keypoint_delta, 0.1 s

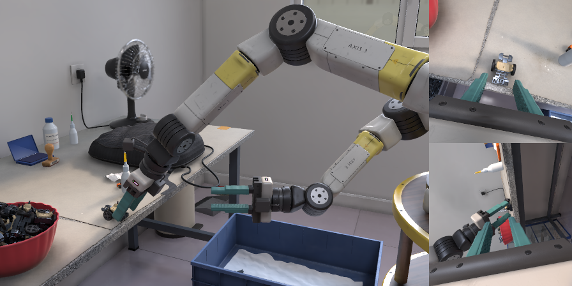R 4 460 1022, -100 0 1, 0 100 -1, 36. L -227 479 997, -52 83 22, 39 0 92, 54. Camera 507, 0 29 96, 100 0 0

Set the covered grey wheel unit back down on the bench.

R500500500500500500500500500 L512475492498499500498499500
